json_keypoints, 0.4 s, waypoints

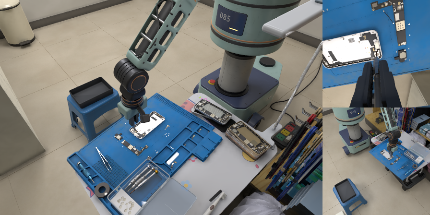R 704 60 479, 1 -10 -100, 99 11 0, 10. Camera 945 521 1083, -44 -55 -71, -77 63 -1
{"arm": {"points": [702.4, 71.9, 598.7, 689.0, 58.5, 479.3, 718.6, 61.8, 479.3]}}

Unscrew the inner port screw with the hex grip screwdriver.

{"arm": {"points": [694.4, 69.2, 596.1, 692.9, 53.8, 476.7, 709.6, 65.0, 476.7]}}
